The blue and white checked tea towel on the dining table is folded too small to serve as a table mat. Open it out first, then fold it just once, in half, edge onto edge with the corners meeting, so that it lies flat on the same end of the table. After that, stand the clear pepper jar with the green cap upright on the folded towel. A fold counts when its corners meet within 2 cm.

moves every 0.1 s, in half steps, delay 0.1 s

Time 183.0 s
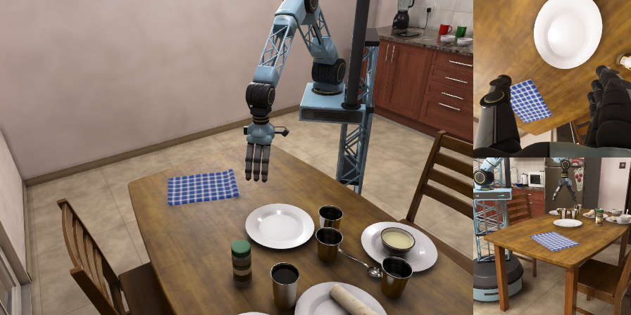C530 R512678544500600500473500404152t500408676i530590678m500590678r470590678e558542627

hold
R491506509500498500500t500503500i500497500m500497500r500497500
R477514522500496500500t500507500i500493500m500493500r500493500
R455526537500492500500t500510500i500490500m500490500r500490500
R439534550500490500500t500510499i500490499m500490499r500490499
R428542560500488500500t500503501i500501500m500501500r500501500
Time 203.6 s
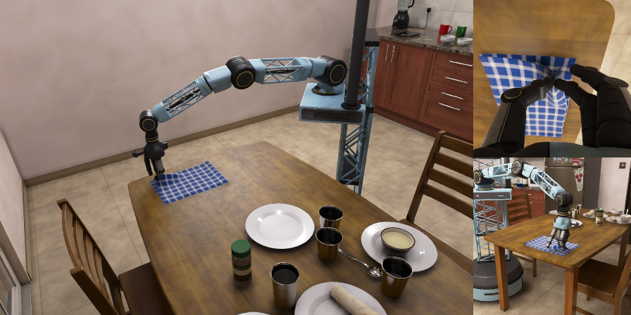C530 R391728611501600500450501587000t500490674i530541678m500513675r470625657e495616642

R525490494492496513500
R537486492491494518500
R543484491489492522500
R545486491488492524500
R549482490484490527500
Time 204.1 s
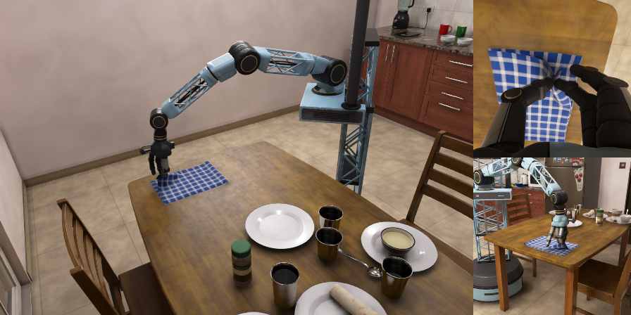C530 R398726609487599492446500584000t500490674i530541678m500513675r470625657e503592640

R557478489482488529500
R565470490483488531500
R571464489483488531500
R569462491484490529500
R562462496486492525500m500487494
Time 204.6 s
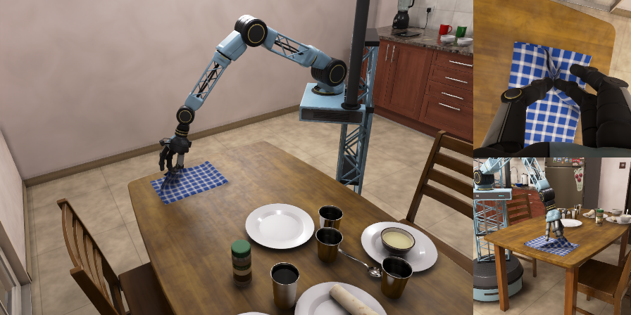C530 R413719606464590476438496579000t500490674i530541678m500513675r470625657e510567655

R558464497485492523500
R558464497485490523500
R561464501485490523500e492476603
R569462501484488525500e498478591
R583458499480488529500e498484591
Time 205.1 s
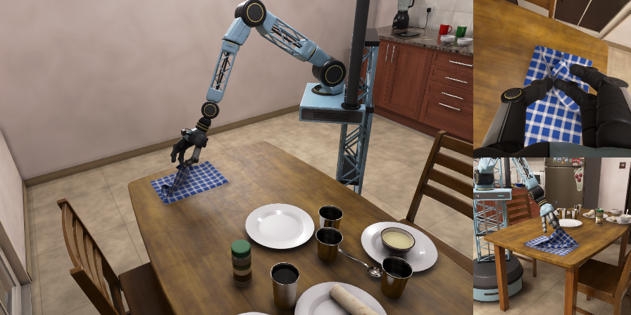C530 R428709605448577463434491575000t500490674i530541678m500513675r470625657e510558679

R596458507482486525500
R601456514488486514500
R605460522495486505500e527464567
R604466530498486498500
R602474543501486494500
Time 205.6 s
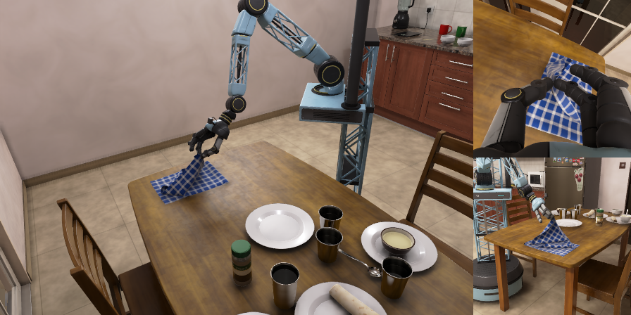C530 R453698608442565450428487568000t500490674i530541678m500513675r470625657e515550696

R601480549503486491500
R601488553504488487500
R596498560505488483500
R593506566505488481500
R588514571507488479500
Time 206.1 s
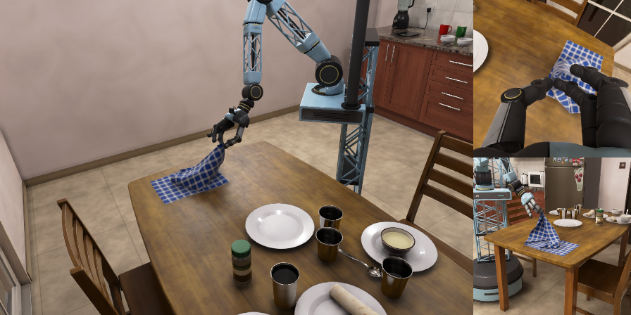C530 R478693620453571447420492560000t500490674i530541678m500513675r470625657e526540709

R583522578506488475500
R577530581508490472500
R568536583508490470500
R557540582505490469500
R548542584502492471500
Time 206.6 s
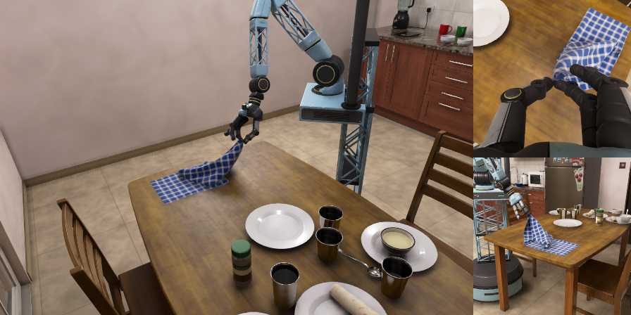C530 R499699639474581447415506552000t500490674i530541678m500513675r470625657e531542731

R540544585496494476500e502562629
R537546581493494481500e505574635
R530548576490494489500
R526548573487494496500
R523548569486496502500e534602640
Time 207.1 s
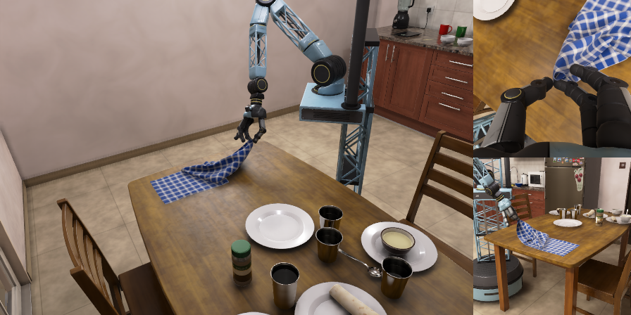C530 R509710658489580442414522546000t500490674i530541678m500513675r470625657e534561765

R521550568484496513500e548606636
R518550564481496523500e558608625
R516544552481496531500e552594599
R514534538483496535500e541576570
R513528528487496536500e535570557
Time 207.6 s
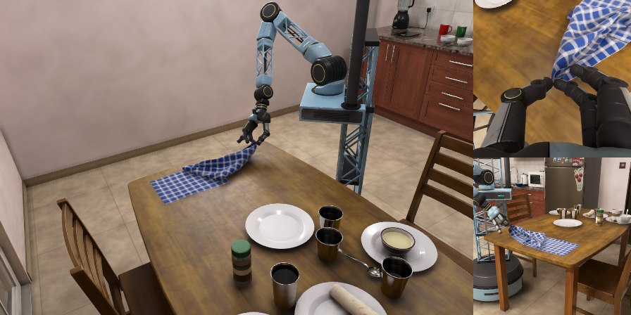C530 R514722673479568430409513540000t500490674i530541678m500513675r470625657e547586793

R508528527489496536500e542576558
R509526529489496536500
R508528527491498536500
R509526529492498538500
R508528527494498537500
